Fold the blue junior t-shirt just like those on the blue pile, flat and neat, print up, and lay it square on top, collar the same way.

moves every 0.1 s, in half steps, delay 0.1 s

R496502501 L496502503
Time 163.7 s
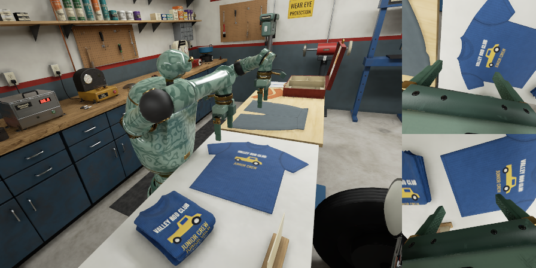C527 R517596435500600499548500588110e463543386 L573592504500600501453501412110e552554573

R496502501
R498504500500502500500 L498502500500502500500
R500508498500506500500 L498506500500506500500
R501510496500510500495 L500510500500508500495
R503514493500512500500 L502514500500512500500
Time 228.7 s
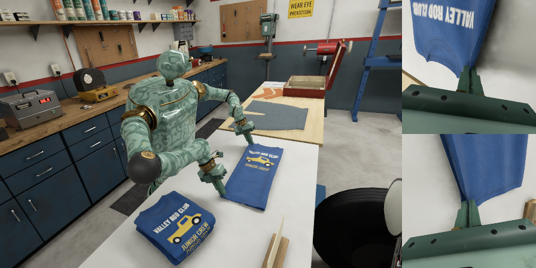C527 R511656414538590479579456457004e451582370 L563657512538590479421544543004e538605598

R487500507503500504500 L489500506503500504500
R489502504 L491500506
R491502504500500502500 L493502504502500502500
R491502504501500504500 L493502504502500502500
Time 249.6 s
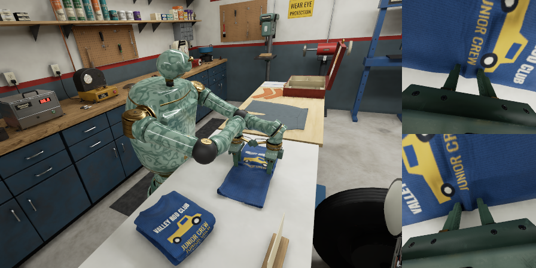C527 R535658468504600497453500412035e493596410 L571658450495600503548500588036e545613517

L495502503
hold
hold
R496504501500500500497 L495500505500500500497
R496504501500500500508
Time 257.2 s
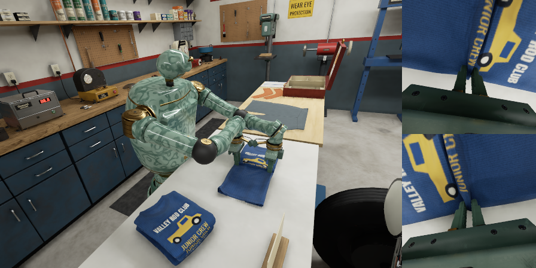C527 R535658468505600498452500412013e493596410 L571658450495600503548500588012e545612517

R498504500500500500496 L495502503498500500496
hold
hold
hold
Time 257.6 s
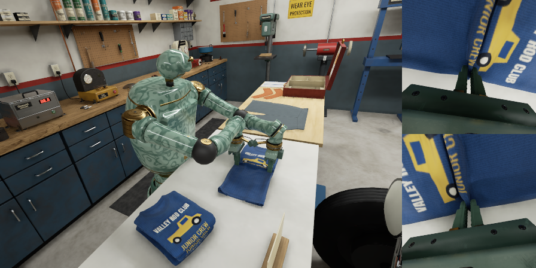C527 R535658468505600498452500412009e493596410 L571658450495600502548500588008e545613517

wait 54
L495500503
R496500503 L495498503
R496498503 L495496503
R498496502 L495492505
R498492500 L495488505
R498488500 L495486503
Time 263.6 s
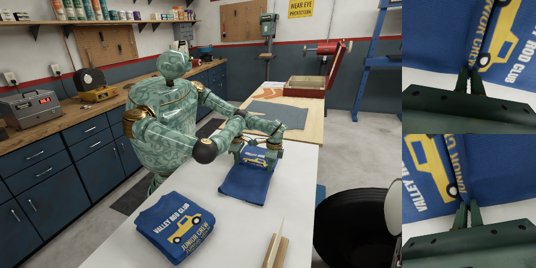C527 R535657468504600498452500412009e493596410 L571657450495600502548500588008e545612517

R496488501 L495484503
R496486501 L495482503
R498484500 L496480503
R498482502 L497478505
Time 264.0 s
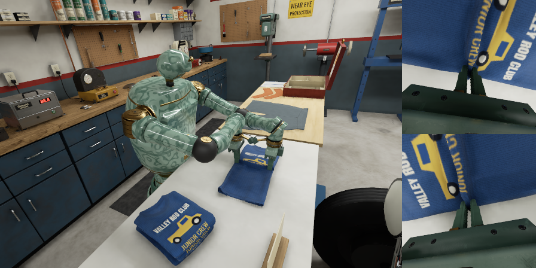C527 R535653468505600498452500412009e493594409 L571654450495600502548500588008e546611517

R496480503 L495478505
R496478503 L495476503
R496478501 L495474503
R496476501 L495472503
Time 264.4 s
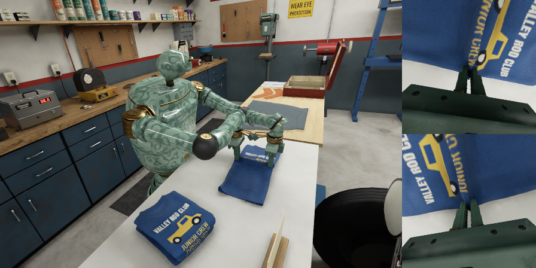C527 R535649468505600498452500412009e493591409 L571649450495600502548500588008e547608517

R496476501 L497472505
R496474503 L497470505
R496472503 L495468503
R496470503 L495468503
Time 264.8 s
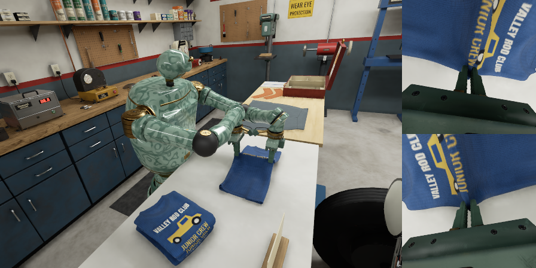C527 R535643468505600498452500412009e494588409 L571644450495600502548500588008e548605517

R496468501 L495466503
R496470501 L495466505
R496468501 L497464505
R496468503 L495464503
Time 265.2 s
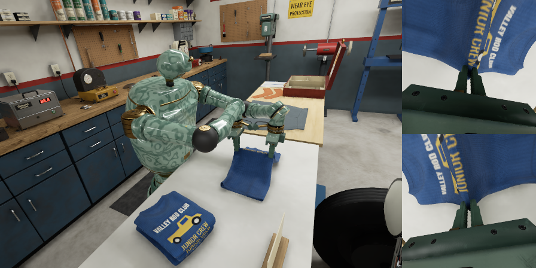C527 R535636468505600498452500412009e494583408 L571637450495600502548500588008e550600517

R496466503 L495464503e501468484
R496466503 L495462503
R496466503e500490500 L495462503
R496466503e500490502 L495462503
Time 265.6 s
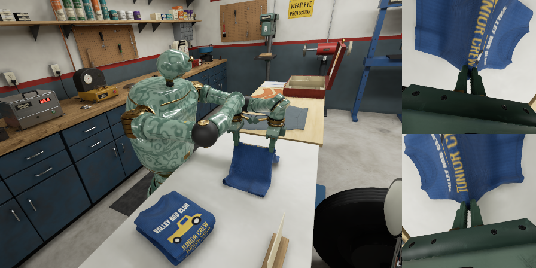C527 R535628468505600498452500412009e494578409 L571629450495600502548500588008e552593518

R496466501e500486502 L495462503
R496464501 L495462503
R495466503 L495464503e497466484
R496464503 L495462505
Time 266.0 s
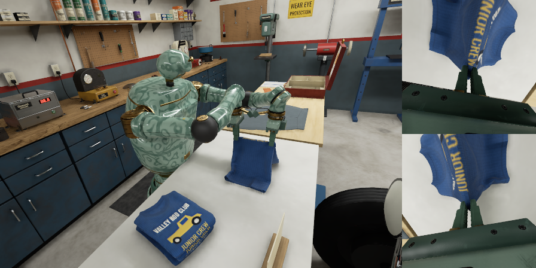C527 R535620468505600498452500412009e494574409 L570621450495600502548500588008e553587518

R496466503 L495462505
R495466503 L493464504
R495466503 L493464504
R494466501 L495464503
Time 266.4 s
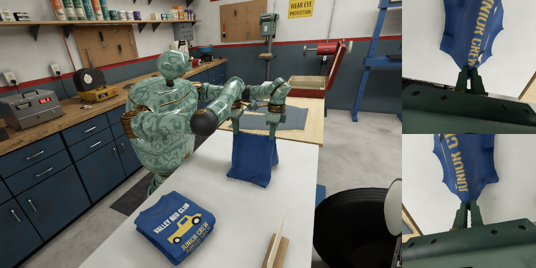C527 R534612469505600498452500412009e494568410 L570613450495600502548500588008e553579518

R495468503 L495466503
R495470503 L493466504e490470480
R495470503 L493466504
R495470503 L493466506
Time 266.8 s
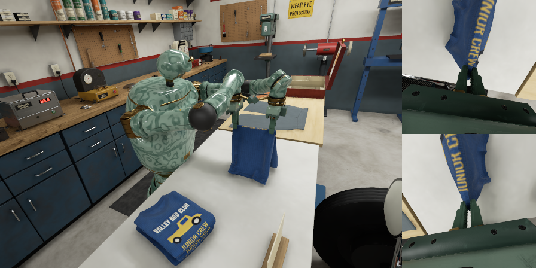C527 R534605469505600498452500412009e493563410 L570606450495600502548500588008e553572518

R495472503 L493470506
R495474503 L495472503
R495474503 L493472504
R493474504 L493474504
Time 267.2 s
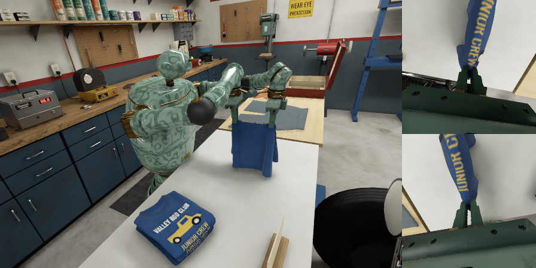C527 R533599469505600498452500412009e492558411 L569599451495600502547500588008e552566519

R493476504 L493476506
R495480503 L493478504
R495480503 L493478504
R495482503 L493480504e487486478
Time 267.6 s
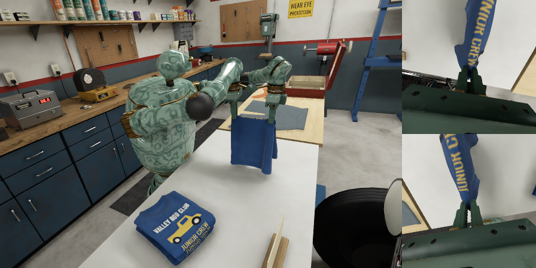C527 R533593470505600498452500412009e491555412 L568594451495600502548500588008e551562518

R495484503 L493482504e487486478
R495486503 L495482505
R496486503 L495484505
R496488503 L495488503
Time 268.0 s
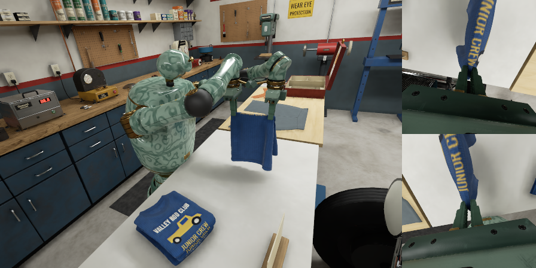C527 R532589470505600498452500412009e491552413 L568590451495600502548500588008e550558519

R495490503 L493490504
R494494501 L493492504
R496496501 L495494503
R496498501 L496496503
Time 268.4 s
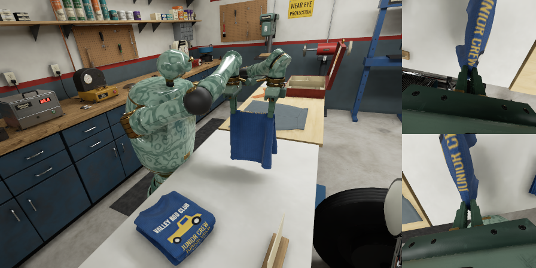C527 R532587470505600498452500412009e490550413 L568588452495600502548500588008e550556519

R496498503
L495498503
hold
hold
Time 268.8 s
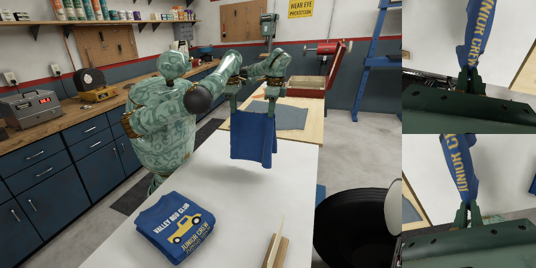C527 R532587470505600498452500412009e490550414 L568588452495600502548500588008e549556519

hold
hold
hold
hold
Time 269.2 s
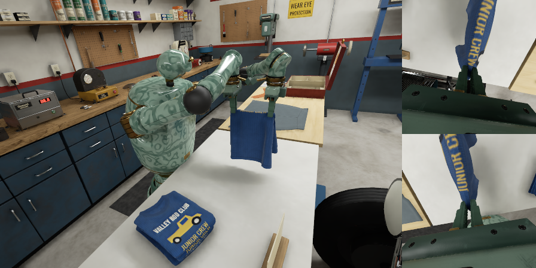C527 R532587470505600498452500412009e490550414 L568588452495600502548500588008e549555519

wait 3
R496502501
hold
R494500501500498500500 L495500505500498500500
R492500500500496500500 L493500506500496500500
R490500500500494500500 L491500506500496500500
R490502500500494500500 L491500508500496498500
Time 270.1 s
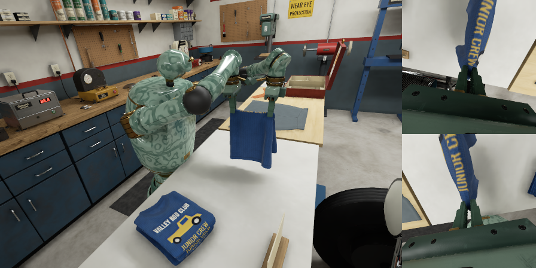C527 R531587470505600498454500411009e490550413 L567588452495600502546500589008e549555519

R489500498500494500500 L493500507500494498500
R487500499500494500500 L491498508500492500500
R485500497500492500500 L489498508500490500500
R485500495500490500500 L490498510500490500500
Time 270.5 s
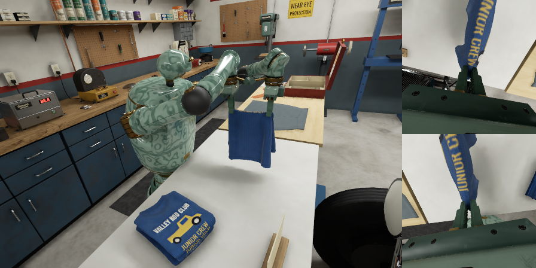C527 R529587469505600498458500409009e489549412 L566587453495600502541500591008e550555521

R485500497500488500500 L490498512500490500500
R483500497500488500500 L488500513500488500500
R483500495500488500500 L486500513500488500500
R480500494498488500500 L486498511500488500500
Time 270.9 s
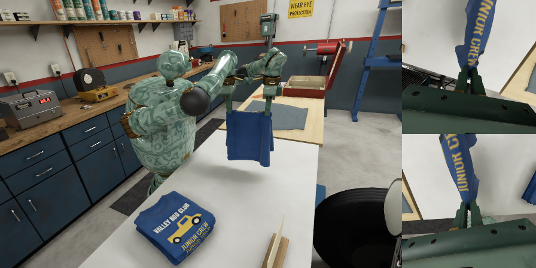C527 R526586468505600498467500406009e488549409 L565587455495600502533500594008e551554523

R480500494498486500500 L484498511500486500500
R480500494500484500500 L485498515500484500500
R480498494500484500500 L485498515500484500500
R478498492500484500500e496514482 L482500514500484500500
